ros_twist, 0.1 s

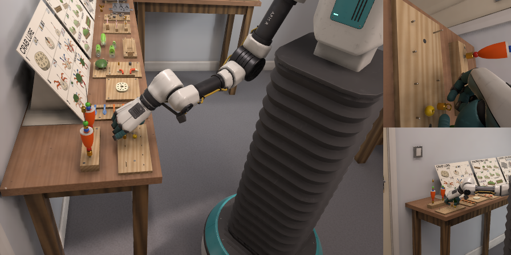R 489 -399 19, 6 -50 -87, 99 13 0, 12, tips 18 28 107, 17 66 108, 7 43 74, -9 40 65, -22 39 59. Base. Camera 949 247 691, -61 -49 -62, -69 72 10

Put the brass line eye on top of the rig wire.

twist: {linear: {x: -0.001, y: 0.000, z: -0.015}, angular: {x: 0.00, y: 0.00, z: 0.00}}
gripper: {position: 0.012}
thumb: {thumb_x: 0.000, thumb_y: 0.000, thumb_z: 0.000}
index: {index_x: 0.000, index_y: 0.000, index_z: 0.000}
middle: {middle_x: 0.000, middle_y: 0.000, middle_z: 0.000}
ring: {ring_x: 0.000, ring_y: 0.000, ring_z: 0.000}
little: {little_x: 0.000, little_y: 0.000, little_z: 0.000}
cmd_vel: {linear: {x: 0.000, y: 0.000}, angular: {z: 0.00}}
